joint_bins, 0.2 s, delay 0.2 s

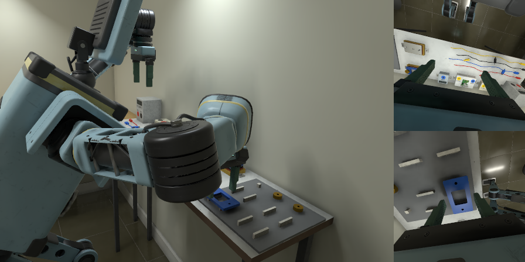R joints -5 106 47 124 104 -89 -46, 408 -371 48, 0 0 -100, -100 -1 0, 66. L joints 159 22 -74 100 -50 109 -90, 360 64 283, 0 0 -100, 0 100 0, 110. Torso joints 298. Base. Camera -10 -863 402, 53 80 -29, 84 -54 5

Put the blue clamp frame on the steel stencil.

127 128 127 128 127 130 128 153 128 128 128 128 128 128 128 255 128 128 128 128
